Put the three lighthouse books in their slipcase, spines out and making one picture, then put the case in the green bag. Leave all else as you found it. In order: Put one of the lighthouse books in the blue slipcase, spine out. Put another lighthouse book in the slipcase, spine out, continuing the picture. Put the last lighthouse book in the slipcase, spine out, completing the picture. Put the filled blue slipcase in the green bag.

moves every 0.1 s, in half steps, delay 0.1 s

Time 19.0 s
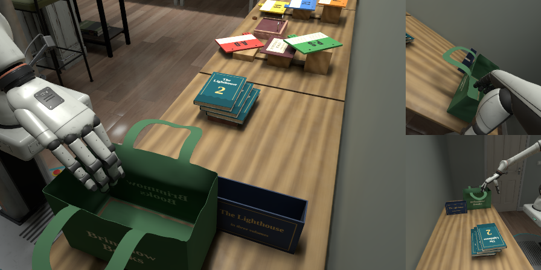C540 R437619374499600500589501455136t521485675i530648677m506649678r482650673l460647646e351516463

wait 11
Ri501500500r500493501l500499500
Ri502500500m501500500r500461498l502479508
Ri503500500m503500500r502417467l507436502
Rr503419431l510413467
Rm502500500r503455428l507436435
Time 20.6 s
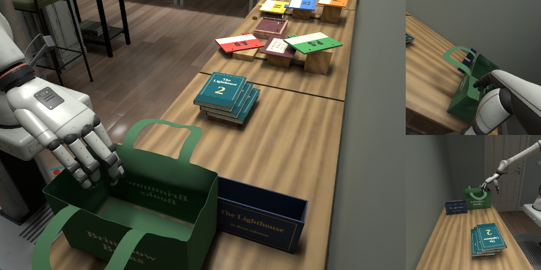C540 R437619374499600500589501455136t521485675i532648677m507649678r483602667l463618654e351516463

Rr501490457l503476441
Rl500500470
Ri501500500r500500497l501500495
Rr501501498l501500497
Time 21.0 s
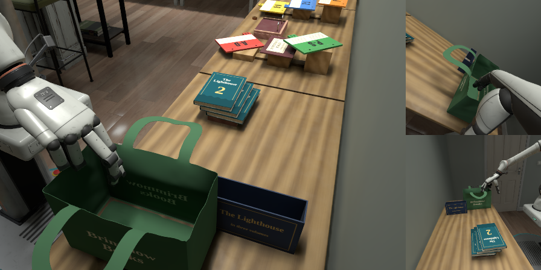C540 R437619374499600500589501455136t521484675i533648677m509649678r485556596l469555587e351516463

R500494500
R500484500l500501498e500486500
R498470501e500470500
R498460501e500460500
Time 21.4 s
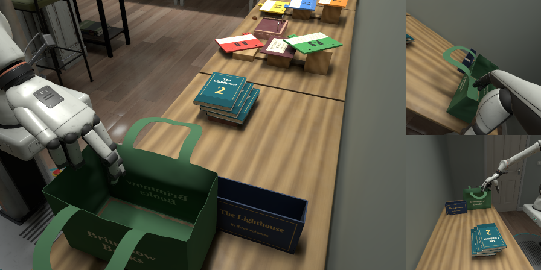C540 R437618374499600500589501455136t521484675i534648677m509649678r486557594l470555585e351515464

R498452501e498458501
R500448500e498458501
R499450498e498458501
R499458498e500460500
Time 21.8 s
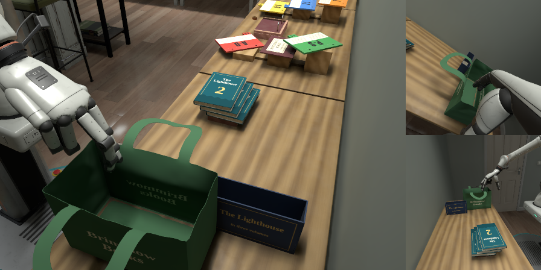C540 R437608374499600500589501455136t521484675i534648677m509649678r486557594l470555585e351506464

R500460500e500460500
R500458500e500458500
R500460500e500458500
R498460501e500458500
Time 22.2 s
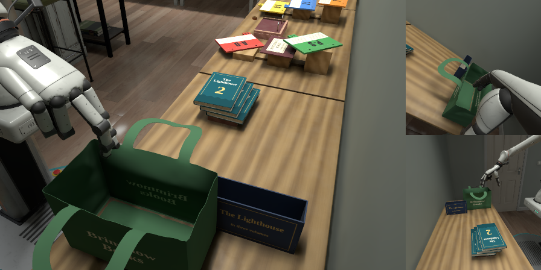C540 R437599374499600500589501455136t521484675i534648677m509649678r486557594l470555585e351497464

R498460501e500458500
R500458500e500458500
R500458500e502458499
R500460500e502458499
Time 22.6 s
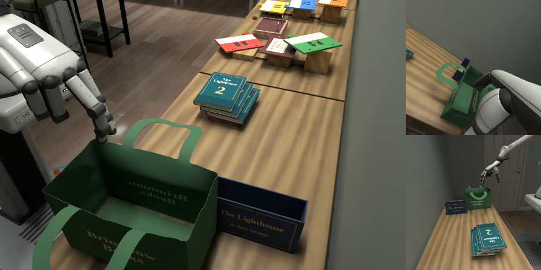C540 R437590374499600500589501455136t521484675i534648677m509649678r486557594l470555585e351488464

R498466501e503458497
R498478501e503468497
hold
hold
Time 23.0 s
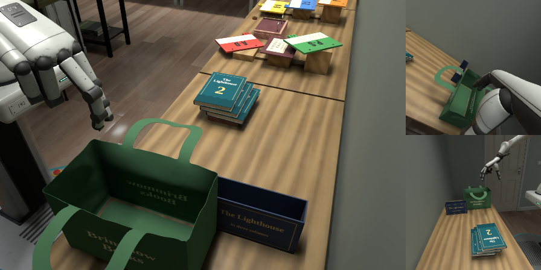C540 R437583374499600500589501455136t521484675i534648677m509649678r486557594l470555585e351480463

hold
hold
hold
B501499501
B504492506
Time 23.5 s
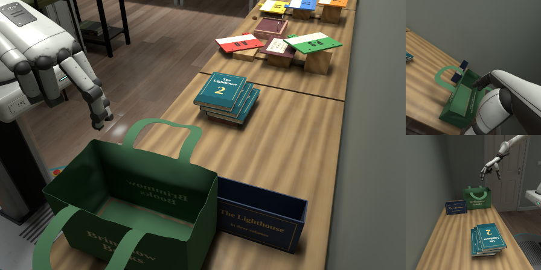C540 R437583374499600500589501455136t521484675i534648677m509649678r486557594l470555585e351480463

R499500498 B510480514
B516468522
B522458529
B526451535
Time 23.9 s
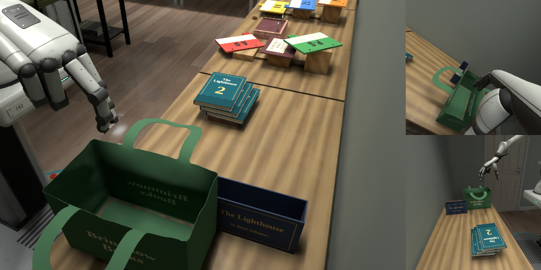C540 R440583370499600500591501458136t521484675i534648677m509649678r486557594l470555585e351480455

B528447539
B529445540
B528447539
B526451536
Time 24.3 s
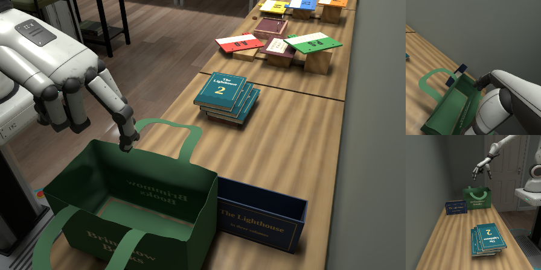C540 R452583356499600500595501469136t521484675i534648677m509649678r486557594l470555585e353480431

B523457532
B517467524
B511478516
B505490508
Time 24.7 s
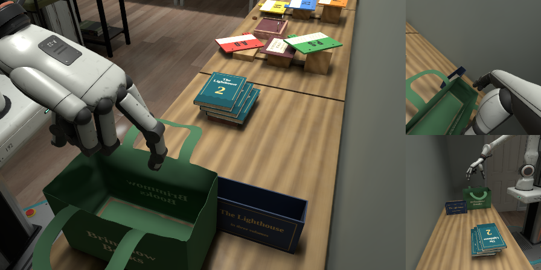C540 R463583345499600500598501478136t521484675i534648677m509649678r486557594l470555585e357480411

hold
hold
hold
hold
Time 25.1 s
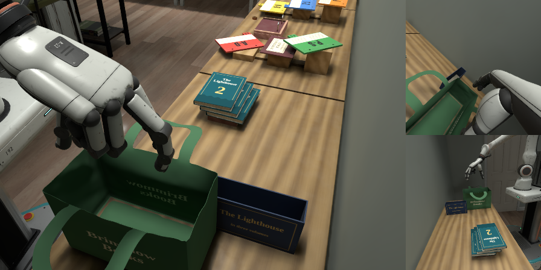C540 R464583345499600500598501480136t521484675i534648677m509649678r486557594l470555585e358480409

R508504515500500497500t500502501i500495501m500498500
R520510535502500496500t500507501i500490501m500493500
R534516560502500493500t500511501i500486500m500488500
R546520577501498489500t500511501i500488500m500488500
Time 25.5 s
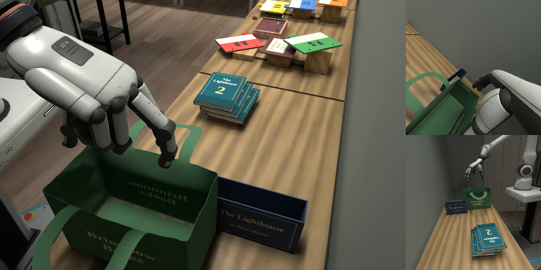C540 R466584348500600501598500479136t521487676i534642678m509646678r486557594l470555585e358480409

R552524587501498486500t500512500i500489500m500488500
R552524587502498487500t500511500i500487500m500488500
R552524590502500487500t500511500i500488500m500488500
R551522591502500487500t500512500i500488500m500488500
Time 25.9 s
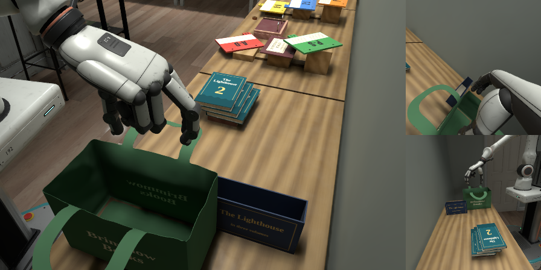C540 R478589366508600501598492481104t521503677i534626678m509630678r486557594l470555585e357480408

R548524594502500487500t500511500i500488500m500488500
R546524595502500487500t500510500i500488500m500488500
R543524598502500487500t500510500i500488500m500488500
R540524601501502489500t500510500i500488500m500488500
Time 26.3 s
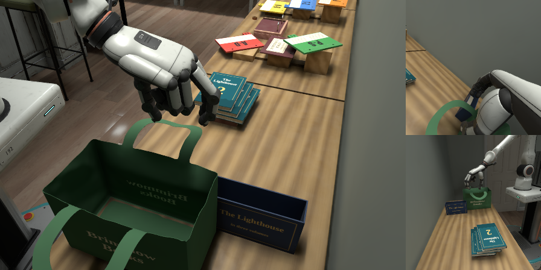C540 R489595385516599501597484480074t521516677i534610678m509615678r486557594l470555585e362480406

R534526603501504489500t500510500i500490500m500488500
R530526604499504490500t500510500i500495500m500489500
R524528604498504489500t500510500i500497500m500495500
R520530605496504490500t500502500i500497500
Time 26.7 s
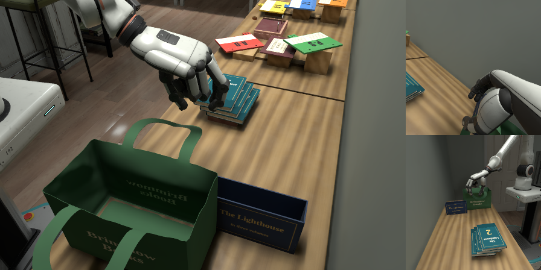C540 R497602406523597500595477478048t521529677i534597678m509599678r486557594l470555585e371480406

R513534606496504490500t501511498i499492499m500493498r499500497l501501497
R506536604495504488500t500503500i499500500m500498500r499500500l501500500
R499536605495504488500t500508499i500498499m500497499r500500499l500500499
R493536604495506488500t499499501i501504501m500503501r500500502l500500501
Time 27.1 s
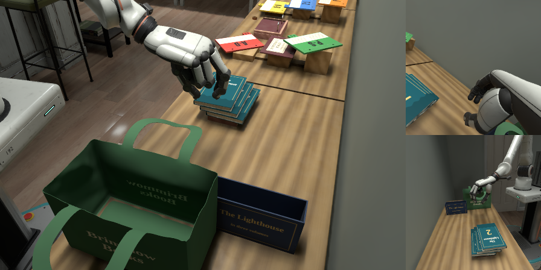C540 R501610428531595495592469476032t522539676i533592678m509593677r486557592l470556583e383483413

R486536603494506487500i501502500r500500501
R482536604492504485500
R478534602492504485500t500499500i500501500
R473534600494504484500
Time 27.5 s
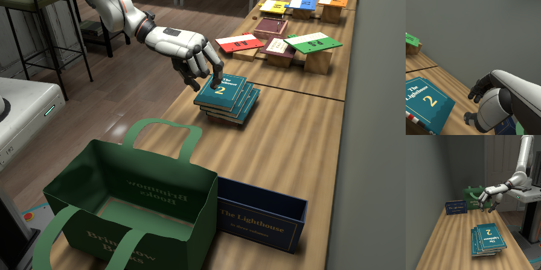C540 R500617451540591488587458474036t521538677i534595678m509596678r486557594l470556584e393489428

R471532600494504484500
R469532599495504483500
R468534597495504483500
R468536591495504483500
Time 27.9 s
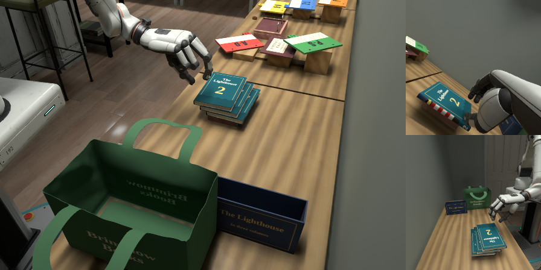C540 R494624473551584481580446473037t521538677i534596678m509596678r486557594l470556584e398499448

R475530572497504484500
R484522551498502489500
R491510524
R497502505
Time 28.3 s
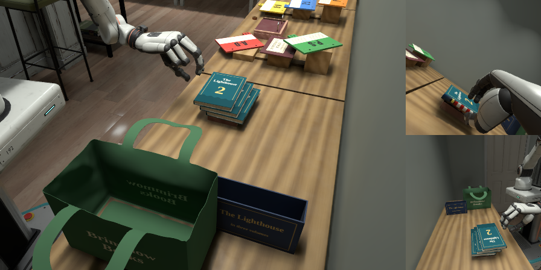C540 R490630489560577477572436473037t521537677i534596678m509596678r486557594l470556584e398512464

hold
hold
hold
hold
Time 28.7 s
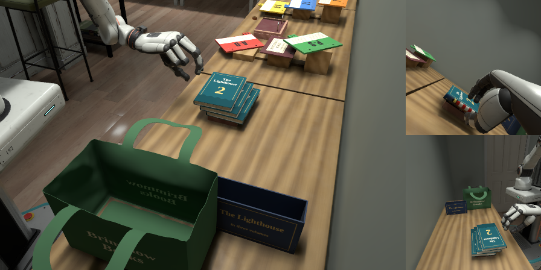C540 R489631490560577477572436473037t521537677i534596678m509596678r486557594l470556584e398512464

R499496498
hold
hold
hold
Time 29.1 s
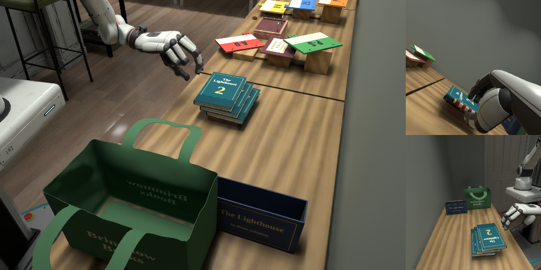C540 R489630490560577477572436473037t521537677i534596678m509596678r486557594l470556584e398512464

R499504498498500494500
R497510497497500487500
R496520495493500480500
R495526494489502472500
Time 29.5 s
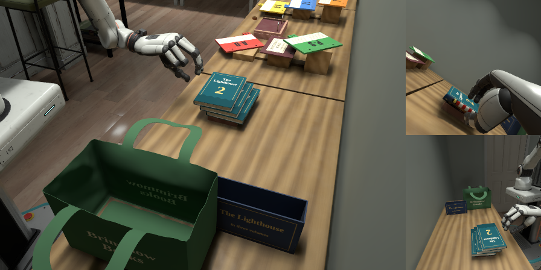C540 R489631490564573476568431474037t521538677i534596678m509596678r486557594l470556584e398515466

R498532491488502468500
R505534490487500466500
R517534486488500471500
R525528483492500478500
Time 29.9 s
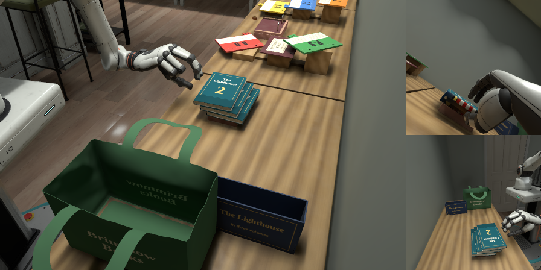C540 R491637488578554470551416481037t521537677i534596678m509596678r486557594l470556584e402531476

R534516481497500487500
R535504483
R534498487
R526498488t500503500i500497500m500497500
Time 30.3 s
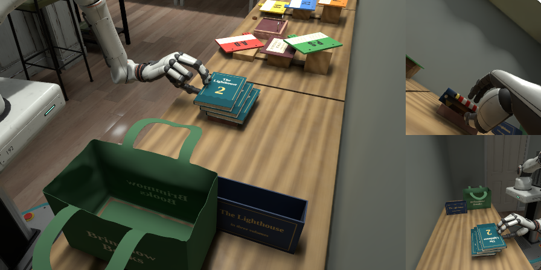C540 R498640485582547468544412483037t521537677i534596678m509596678r486557594l470556584e408542476

R516498491t500505500i500495500m500495500
Rt500505500i500495500m500495500
R500496500t500505500i500495500m500495500
R500498500499500498500t500504500i500495500m500495500
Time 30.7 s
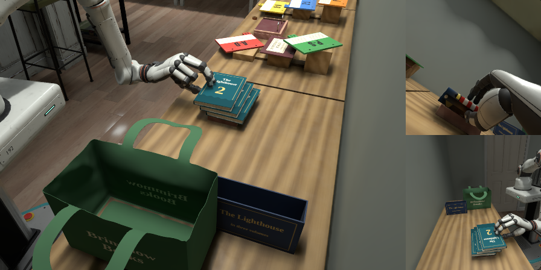C540 R501640483582547468544412483027t521542677i534591678m509591678r486557594l470556584e411542475

R500498497t500504500i500495500m500495500
R500498497t500504500i500498500m500495500
Rt500504500i499500500m501500500
Rt501512496i499493498m500494497r500500498l501500499
Rt502524491i498486495m499488494r500500496l501500496
